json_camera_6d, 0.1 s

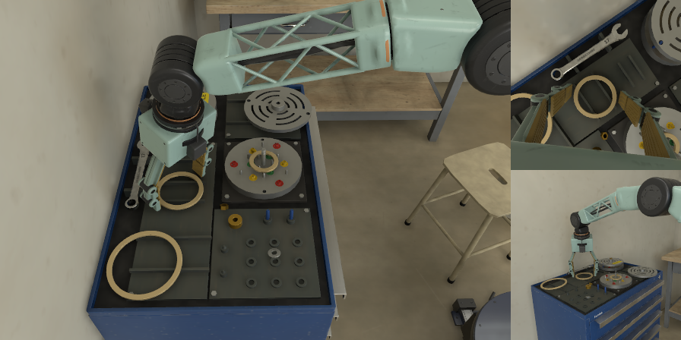R -175 32 958, -16 55 82, 66 -55 50, 120. Camera 763, 0 -67 -74
{"arm": {"position": [-0.175, 0.032, 0.958], "rotation": [-0.730, -0.623, 0.280, 0.665, -0.553, 0.502], "gripper": 0.120}}

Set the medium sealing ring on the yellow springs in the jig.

{"arm": {"position": [-0.175, 0.032, 0.958], "rotation": [-0.730, -0.623, 0.280, 0.664, -0.553, 0.503], "gripper": 0.100}}
